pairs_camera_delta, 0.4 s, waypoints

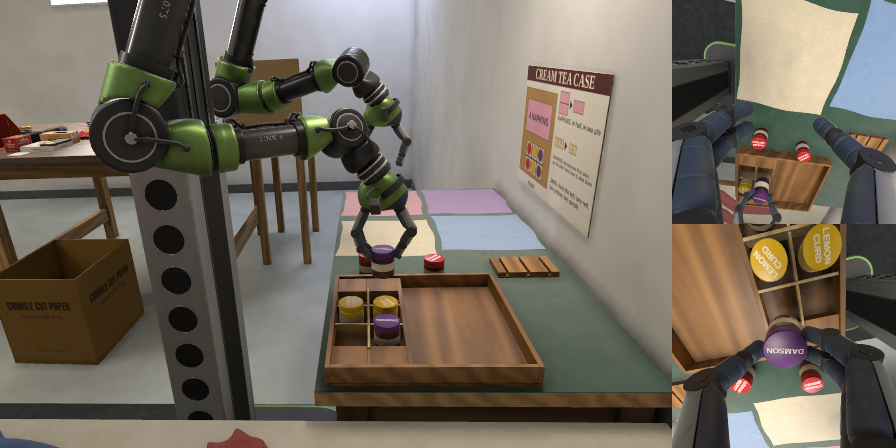R 90 51 883, 5 93 36, -98 -2 18, 36, tips 0 -27 145, 12 26 146, -12 26 146. L 116 -155 1142, 5 93 35, 100 -5 1, 61, tips 0 40 145, 12 -39 146, -12 -39 146. Base. Camera 487, -5 -93 -35

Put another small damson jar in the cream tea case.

R: position x=-61 y=+47 z=-116 rotation rx=+1.4 ry=+29.0 rz=+10.9 grip=-15 thumb thumb_x=+0 thumb_y=+11 thumb_z=-3 index index_x=+0 index_y=-11 index_z=-3 middle middle_x=+0 middle_y=-11 middle_z=-3 | L: position x=+0 y=+0 z=+0 grip=+1 thumb thumb_x=+0 thumb_y=+0 thumb_z=+0 index index_x=+0 index_y=+0 index_z=+0 middle middle_x=+0 middle_y=+0 middle_z=+0 | base forward=+0 left=+0 turn_left=+0.0
